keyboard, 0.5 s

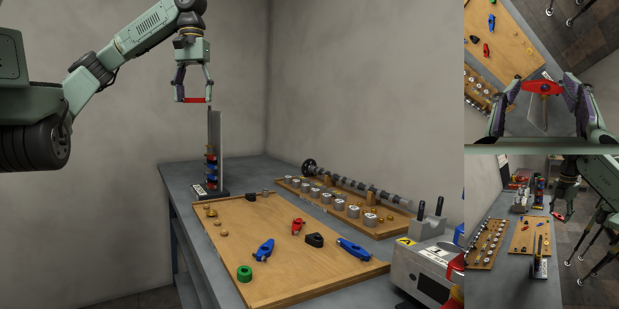R -108 -16 709, 0 100 -1, -95 1 30, 76. Base. Camera 327, 0 21 98, 100 0 0

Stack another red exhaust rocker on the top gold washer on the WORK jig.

> d23 w103 e36 x4
